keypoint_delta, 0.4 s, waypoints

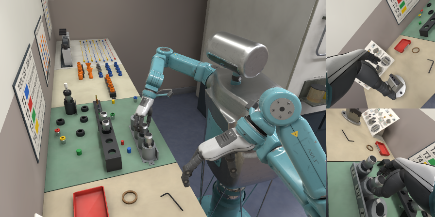R -61 640 877, 1 100 -3, -53 -2 -85, 39, tips 15 20 124, 24 73 125, 6 73 126. L 128 423 394, 0 100 0, 99 0 17, 96, tips 15 12 123, 21 -106 124, 4 -106 125. Base. Camera 1604, 2 52 85, 100 -4 0

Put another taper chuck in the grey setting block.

R494478498503498509498500502t500499500i499501500m500500500 L500500500 B500500500
